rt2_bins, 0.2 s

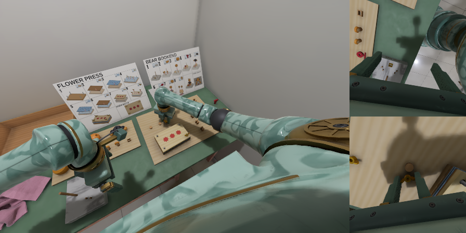R 509 -180 854, 0 -1 -100, -77 -64 1, 31. L 286 102 1032, 0 0 -100, -100 -10 0, 110. Base. Camera 109 -35 1441, 54 -28 -79, -46 -89 0

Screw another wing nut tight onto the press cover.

0 126 127 152 128 128 166 255 128 128 128 128 128 128 0 128 128 128
